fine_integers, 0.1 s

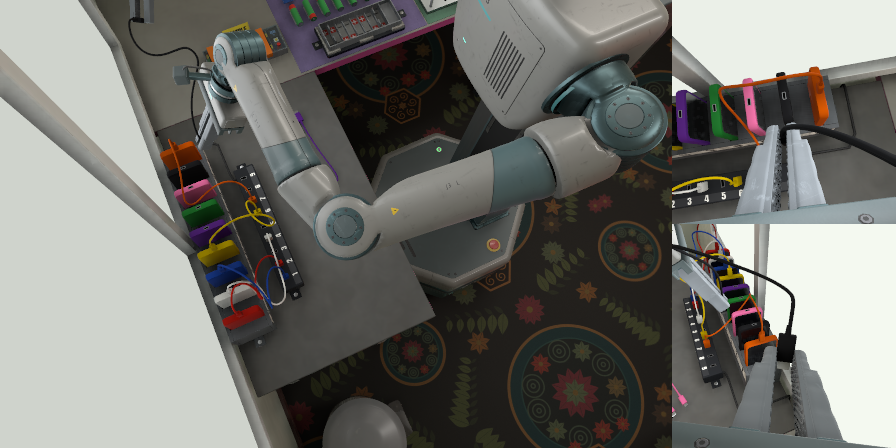R 664 -391 374, 42 71 -57, 86 -51 0, 16. L 655 -155 256, 47 -2 -88, -5 -100 0, 7. Base. Camera 609 388 1226, -12 -27 -96, -91 42 0
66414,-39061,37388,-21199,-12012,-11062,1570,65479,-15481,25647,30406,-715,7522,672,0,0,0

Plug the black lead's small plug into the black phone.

67798,-40325,36360,-21208,-12006,-11064,0,69491,-16047,25299,30472,-403,7514,0,0,7,2
